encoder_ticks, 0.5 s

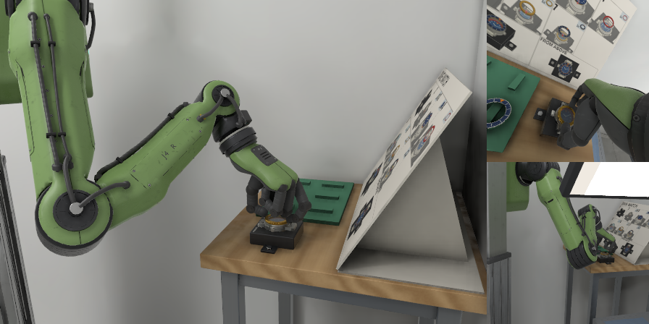R joints -8 33 134 -107 68, 376 -330 32, 3 3 -100, 54 -84 -1, 22, tips 17 21 107, 17 71 108, 6 45 63, -10 43 55. Torso joints 715. Base. Camera 58 -939 331, 38 89 -27, 92 -40 -3
1960,2418,3577,825,2821,22,17,21,107,17,71,108,6,45,63,-10,43,55,715,0,0,2048

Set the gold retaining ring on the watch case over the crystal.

1956,2418,3576,831,2824,26,16,18,107,17,74,108,6,46,62,-10,43,55,715,0,0,2048
